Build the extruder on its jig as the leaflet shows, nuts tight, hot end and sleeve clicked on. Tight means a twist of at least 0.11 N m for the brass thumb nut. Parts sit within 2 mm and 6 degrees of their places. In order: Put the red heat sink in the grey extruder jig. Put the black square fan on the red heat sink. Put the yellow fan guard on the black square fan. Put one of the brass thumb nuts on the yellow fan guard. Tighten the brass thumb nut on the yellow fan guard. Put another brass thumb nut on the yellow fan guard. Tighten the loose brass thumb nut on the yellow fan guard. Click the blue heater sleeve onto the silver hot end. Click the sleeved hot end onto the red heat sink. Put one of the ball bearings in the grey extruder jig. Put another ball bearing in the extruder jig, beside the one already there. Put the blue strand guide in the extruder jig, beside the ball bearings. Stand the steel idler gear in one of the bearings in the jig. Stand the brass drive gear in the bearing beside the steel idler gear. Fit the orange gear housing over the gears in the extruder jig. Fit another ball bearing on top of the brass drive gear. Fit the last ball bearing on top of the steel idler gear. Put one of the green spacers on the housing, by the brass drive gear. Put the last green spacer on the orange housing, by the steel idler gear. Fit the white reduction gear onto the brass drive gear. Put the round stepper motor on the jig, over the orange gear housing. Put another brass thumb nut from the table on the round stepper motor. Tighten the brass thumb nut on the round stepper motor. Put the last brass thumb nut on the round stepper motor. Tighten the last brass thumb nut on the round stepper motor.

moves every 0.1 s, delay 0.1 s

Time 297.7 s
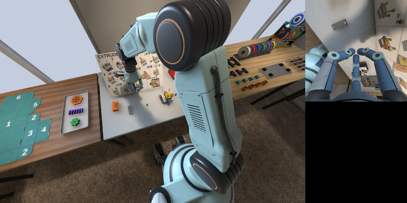C562 R475637343505599484554511584008t500488647i510506646m490506646e521528296 E483561

B504537500
B504535500
B504533500
B504531500
B503529500
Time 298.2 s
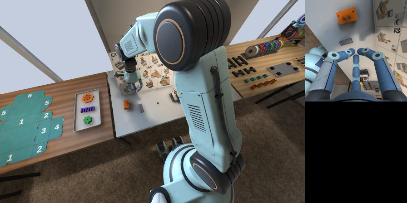C562 R475637343505599484554511584008t500488647i510506646m490506646e520528296 E483561

B503527500
B503525500
B503523500
B502520500
B502517500
